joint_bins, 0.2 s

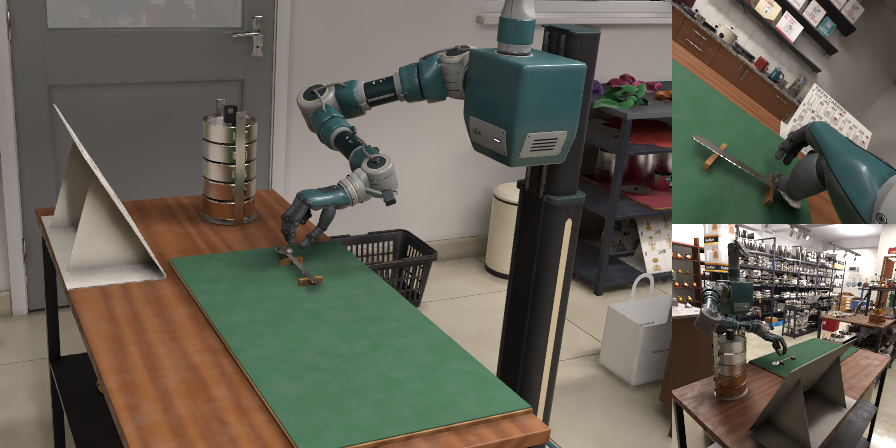R joints 68 37 -105 124 -8 -88 102, 511 -29 72, 50 0 -87, 87 0 50, 16, tips 15 31 124, 24 62 125, 6 62 125, -10 40 66, -21 39 60. Torso joints 655. Base. Camera 1195 1547 737, -41 -84 -34, -91 42 5

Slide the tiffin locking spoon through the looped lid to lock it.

125 127 127 125 124 129 130 45 128 128 128 128 128 128 128 128 128 128 128 128 128 128 128 128 128 128 128
